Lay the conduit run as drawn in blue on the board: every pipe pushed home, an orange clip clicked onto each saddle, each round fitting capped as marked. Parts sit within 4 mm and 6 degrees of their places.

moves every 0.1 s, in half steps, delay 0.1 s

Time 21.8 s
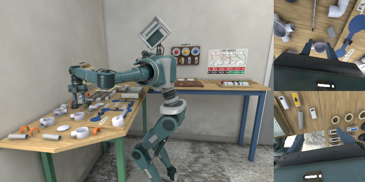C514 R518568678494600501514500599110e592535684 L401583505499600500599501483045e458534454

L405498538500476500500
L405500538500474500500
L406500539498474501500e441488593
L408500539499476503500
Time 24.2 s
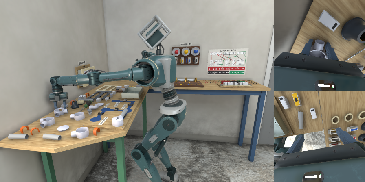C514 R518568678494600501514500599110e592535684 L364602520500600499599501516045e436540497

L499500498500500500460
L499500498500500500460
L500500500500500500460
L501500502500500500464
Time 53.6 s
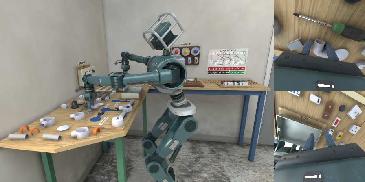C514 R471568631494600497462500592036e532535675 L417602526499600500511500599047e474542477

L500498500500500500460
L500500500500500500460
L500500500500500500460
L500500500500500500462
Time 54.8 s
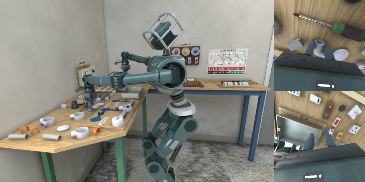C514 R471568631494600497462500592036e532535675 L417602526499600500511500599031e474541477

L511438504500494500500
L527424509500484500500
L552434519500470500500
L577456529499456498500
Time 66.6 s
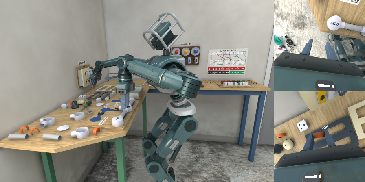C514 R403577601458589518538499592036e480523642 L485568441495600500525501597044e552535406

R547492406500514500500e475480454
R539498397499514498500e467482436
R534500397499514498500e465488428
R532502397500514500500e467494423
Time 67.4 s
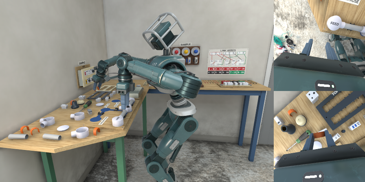C514 R420575558463589527557499582036e469519611 L485568441495600500525501597044e552535406

R528500411499512498500
R522502431500508500500
R515500457499506503500
R506500481
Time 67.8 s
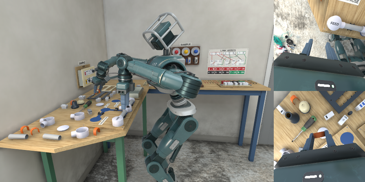C514 R426575542465589529564500577036e467519597 L485568441495600500525501597044e552535406

hold
hold
hold
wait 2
B499501498
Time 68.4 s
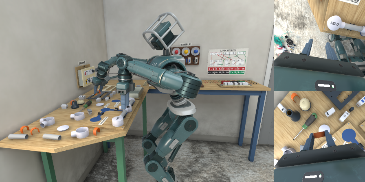C514 R426575540465589529564501577036e467519596 L485568441495600500525501597044e552535406

B498504495
B497507491
R500498500502500499500 B496510488
R500500500 B495513484
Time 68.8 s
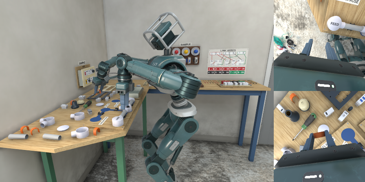C514 R427575541466589530566500575036e470519596 L484568440495600501527501596044e550535404

B494515481
B493518477
B492521474
B491523471
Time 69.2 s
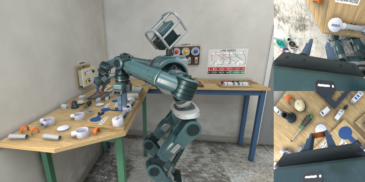C514 R431575543468589532571500570036e477519594 L481568438495600501533501594044e544535397

B490525468
B489527466
B488530463
B487532460
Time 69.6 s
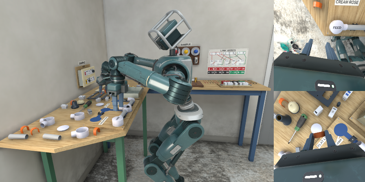C514 R437575544471589535578500563036e488519591 L476568435495600501543501590044e535535388

B487533458
B487535456
B486537454
B486538453
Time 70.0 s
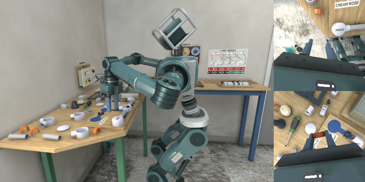C514 R445575546476589539585500552036e502519585 L469568432495600502554501584044e522535378

B485539452
B485540451
B485540450
B485541449
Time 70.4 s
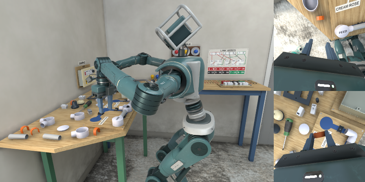C514 R454575546482589542592500539036e516519576 L461568430495600503566501575044e505535369

B485541449
B485541449
B485540450
B485540450
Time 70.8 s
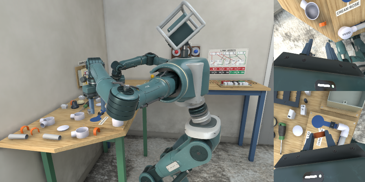C514 R463575545489589544597500524036e529519565 L453568429496600503577501564044e487535362

B485540450
B485539451
B485537453
B486536455
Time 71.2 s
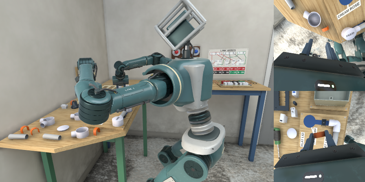C514 R472575542496589545600500510036e540519553 L444568429497600504585501552044e468535358

B487535456
B487534458
B488531461
B489529463
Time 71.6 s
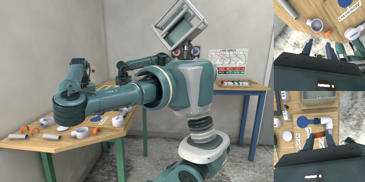C514 R479575539501589546600500497036e548519541 L437568431497600504591501541044e452535357

B489528465
B490526468
B491523472
B492520474
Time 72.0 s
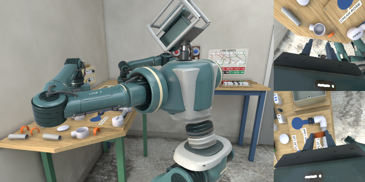C514 R484575536506589545599500487036e553519531 L432568432498600505595501532044e439535357

B492517477
B493515481
B495513484
B496510488
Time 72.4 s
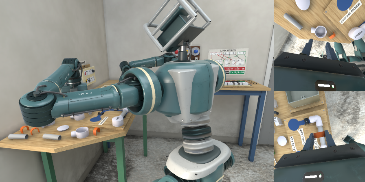C514 R487575534508589545598500481036e556519525 L429568433498600505597501526044e432535358

B497507491
B498504495
hold
hold
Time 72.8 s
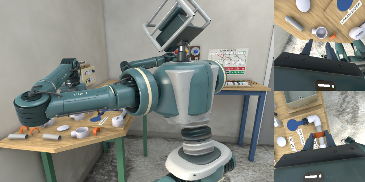C514 R488575533509589545598500480036e556519523 L428568434498600505597501524044e429535358

hold
hold
R496512495500498500500
R491528491500496500500
R494554492
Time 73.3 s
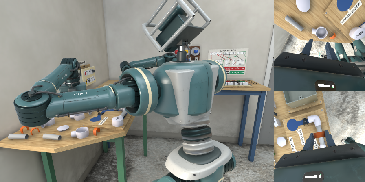C514 R487577533509589545598500481036e556521523 L428568434498600505597501524044e430535358

R496568497501498502500
R499560498
R499538498
R499518498
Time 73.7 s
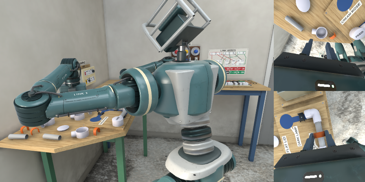C514 R487589532508589545598501482036e554527523 L428568434498600505597501524044e430535358

hold
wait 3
R501500502
hold
hold
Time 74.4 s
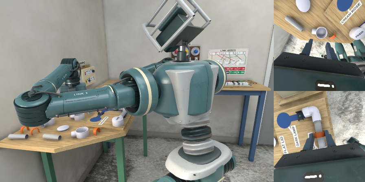C514 R487591532508589545598501482036e554527523 L428568434498600505597501524044e430535358

hold
R502504499492500511500
R504510498484498521500
R504512500482498522500
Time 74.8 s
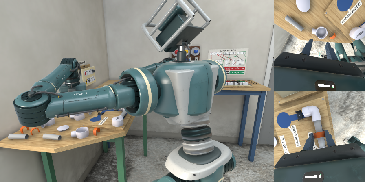C514 R487592532501592540598507482036e559528526 L428568434498600505597501524044e430535358

R502512499485498519500
R496508500486498513500
R494506501487498506500
R496504502486500494500
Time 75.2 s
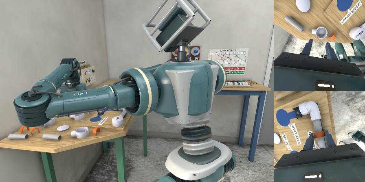C514 R487593532491595530597514482036e565531529 L428568434498600505597501524044e430535358

R494506501487498486500
R496512500491498482500
R498514501497500484500
R500512504502500490500
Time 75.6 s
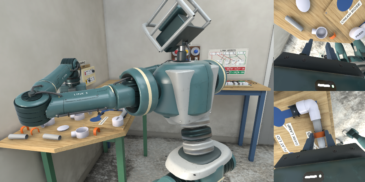C514 R487595532503597523598501482036e559532527 L428568434498600505597501524044e430535358

R502506508507500496500
R500502504519500497500
R500504500530500494500
R500512500530500494500
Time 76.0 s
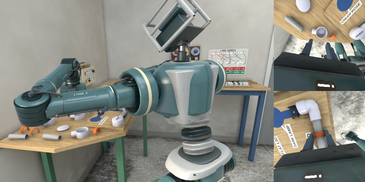C514 R487596532506594535598500482036e556531525 L428568434498600505597501524044e430535358

R499518498524500495500
R499526498512500497500
R499532498
R500534500
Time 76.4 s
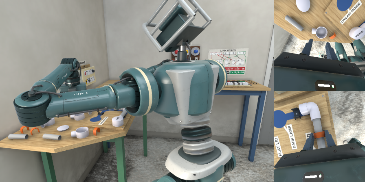C514 R487597532508588547598500482036e553530523 L428568434498600505597501524044e430535358

hold
hold
R500518500
R499508498
R499502498
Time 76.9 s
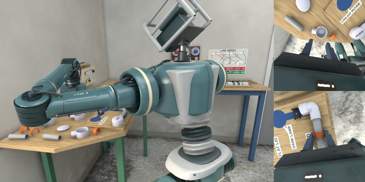C514 R487597532508588546598500482036e553530523 L428568434498600505597501524044e430535358

R499500498498500501514
hold
hold
hold
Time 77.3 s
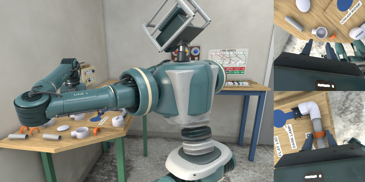C514 R486597532508589545598500482050e553530523 L428568434498600505597501524044e430535358

hold
hold
R500484500 L484500503503494501509
R500468500 L464500509503488501500
R502454499500498500500 L435500514505478502500
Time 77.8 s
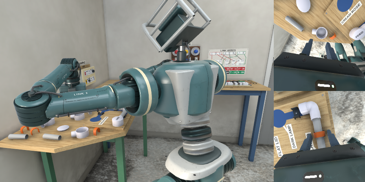C514 R487595532508589545598500482050e554528523 L426568434497600506596501527052e429535359

R512448501498496501500 L414500520511472504500
R543450501494488501500 L400500522512466505500
R573458504491478500500 L398500523510466506500
R593468508489472501500 L396498524510464506500
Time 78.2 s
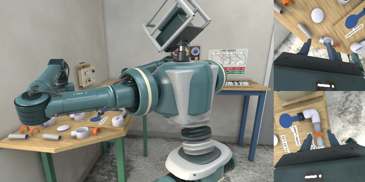C514 R493584532505590543599500489050e565522528 L407568439493599511588501547053e427535363

R598478505487470500500 L394498525511464508500
R602484504487468500500 L393498523510464511500
R603486505488468497500 L395498522510466511500
R603486505488470497500 L396498524509466509500
